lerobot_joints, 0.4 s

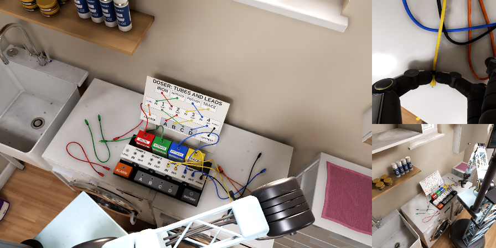R joints 35 63 8 114 -26 -3 21, 577 -219 12, 16 8 -98, 89 -44 11, 3, tips 0 -15 157, 30 106 171, 0 11 159, -30 106 170. Torso joints 763. Base. Camera 169 -161 1401, 39 28 -88, 64 -76 5
{"j1.pos": 34.7, "j2.pos": 63.4, "j3.pos": 8.4, "j4.pos": 114.2, "j5.pos": -26.2, "j6.pos": -3.2, "j7.pos": 20.7, "grip.pos": 2, "thumb_x.pos": 0.0, "thumb_y.pos": -14.9, "thumb_z.pos": 157.2, "index_x.pos": 30.3, "index_y.pos": 105.9, "index_z.pos": 170.7, "middle_x.pos": 0.0, "middle_y.pos": 11.5, "middle_z.pos": 158.9, "ring_x.pos": -30.3, "ring_y.pos": 106.2, "ring_z.pos": 170.5, "t1.pos": 763.3, "forward.pos": 0.0, "left.pos": 0.0, "turn_left.pos": 0.0}

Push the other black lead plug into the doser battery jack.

{"j1.pos": 35.0, "j2.pos": 62.2, "j3.pos": 8.7, "j4.pos": 115.0, "j5.pos": -26.1, "j6.pos": -2.7, "j7.pos": 20.7, "grip.pos": 0, "thumb_x.pos": 0.0, "thumb_y.pos": -1.5, "thumb_z.pos": 149.1, "index_x.pos": 30.3, "index_y.pos": 98.4, "index_z.pos": 175.3, "middle_x.pos": 0.0, "middle_y.pos": -9.8, "middle_z.pos": 145.5, "ring_x.pos": -30.3, "ring_y.pos": 97.2, "ring_z.pos": 175.2, "t1.pos": 763.3, "forward.pos": 0.0, "left.pos": 0.0, "turn_left.pos": 0.0}
